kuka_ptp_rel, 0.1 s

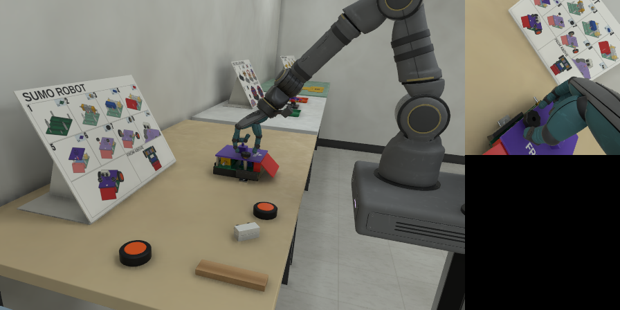R joints 4 13 -7 125 64 20 -85, 474 -19 91, -1 0 -100, 96 29 -1, 22, tips 12 15 105, 13 63 105, 5 36 62. Torso joints 498. Base. Camera 263 868 378, 26 -91 -32, -96 -29 5

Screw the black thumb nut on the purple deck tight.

PTP_REL {A1 2.19, A2 3.65, A3 0.57, A4 -5.18, A5 -3.79, A6 8.97, A7 -7.33}
GRIP(22.1)
